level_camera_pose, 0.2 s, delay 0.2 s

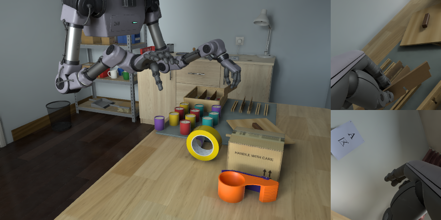R 1 200 892, 49 53 -69, 40 -84 -36, 96, tips 15 -12 123, 26 105 124, 5 106 125, -16 106 122, -40 102 103. L 340 367 1353, 1 100 -1, -78 1 62, 0, tips 15 -41 124, 21 -53 126, 5 -53 125, -11 -40 61, -27 -37 55. Base. Camera 496, -1 35 94, 100 2 0
R500550473549553431540416464096t500500500i500500500m500500500r500500500l500500500 L585592588501600499422501562000t500500500i500500500m500500500r500500500l500500500 B500500500

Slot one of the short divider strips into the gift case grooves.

L574592589500600497459503591000t503477490i499515494m500510494r500499497l500499498
